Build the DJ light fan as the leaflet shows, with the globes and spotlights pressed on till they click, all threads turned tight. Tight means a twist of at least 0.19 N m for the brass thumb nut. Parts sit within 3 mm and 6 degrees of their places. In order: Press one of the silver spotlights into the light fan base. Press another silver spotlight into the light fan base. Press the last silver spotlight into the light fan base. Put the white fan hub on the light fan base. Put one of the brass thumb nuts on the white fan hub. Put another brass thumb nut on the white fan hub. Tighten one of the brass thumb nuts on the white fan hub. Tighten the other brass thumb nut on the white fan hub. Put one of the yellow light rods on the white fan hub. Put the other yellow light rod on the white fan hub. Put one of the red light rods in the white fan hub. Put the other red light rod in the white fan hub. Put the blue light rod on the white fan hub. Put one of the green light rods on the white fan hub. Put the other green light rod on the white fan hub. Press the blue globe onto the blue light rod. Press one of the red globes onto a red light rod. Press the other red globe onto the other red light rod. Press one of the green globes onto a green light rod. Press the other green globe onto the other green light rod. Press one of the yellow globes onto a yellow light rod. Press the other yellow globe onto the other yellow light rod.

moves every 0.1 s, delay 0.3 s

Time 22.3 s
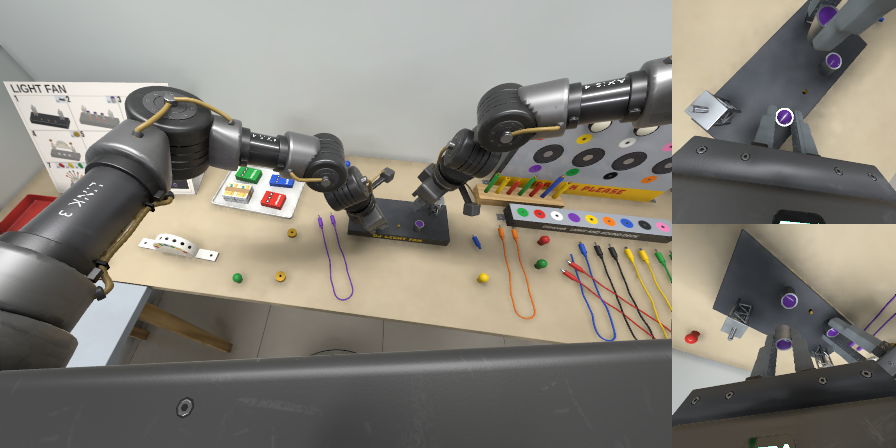C557 R551636357483597520426500433021e613537326 L530648352548586520538501408021e441562333

L499502500
hold
hold
hold
L500501500499500501514
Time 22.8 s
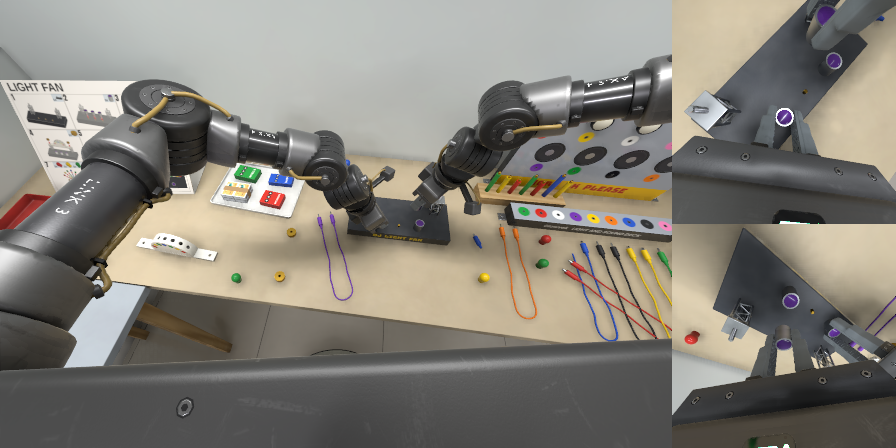C558 R551635357482597520426500433021e612536325 L529647351547586520538501408021e441560333

hold
L500500500
L500498500
L500490499
L499480499
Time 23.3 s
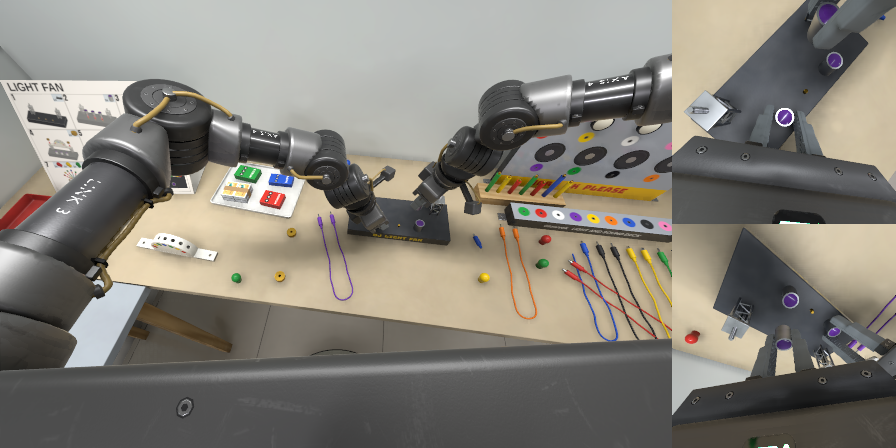C558 R551636357483597519426500433021e612536325 L529648351546587519538500408035e441560333

L499466500501503503500
L498456500501506507505e510458502
L499449498500509510500e515447498
R500499499 L498450497500509510500
R498493497 L494459494500508509500
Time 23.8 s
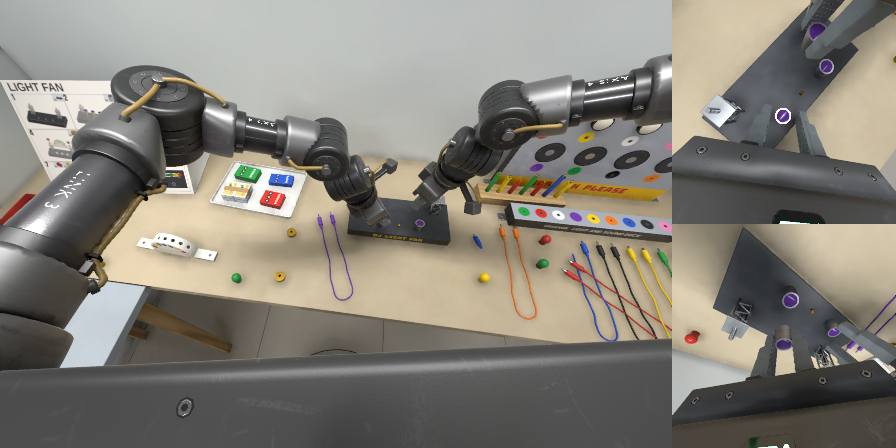C558 R551636357483597519426500433021e613536325 L529637351544588518535502406035e442549333

R494485496 L487471491500507507500
R488488492 L474487488500507507500
R483496489 L461498488500508508500
R480509487 L450504488499509509500e474487500
R481520488 L445507489498510510500e473487499
